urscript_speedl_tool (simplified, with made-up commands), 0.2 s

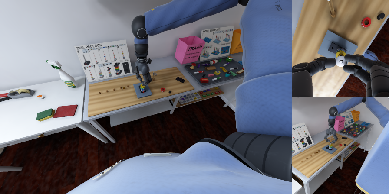R -26 517 542, -1 100 0, 67 0 -75, 19, tips 0 -22 159, 15 20 160, -15 19 160. Base. Camera 638, 0 79 61, 100 0 0

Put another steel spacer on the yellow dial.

speedl(in_tool([0.000, -0.002, 0.031, 0.00, 0.00, 0.00]), a=5)
rq_move(248)
set_thumb([0.000, 0.000, 0.000])
set_index([0.000, 0.000, 0.000])
set_middle([0.000, 0.000, 0.000])
set_base([0.000, 0.000, 0.00])
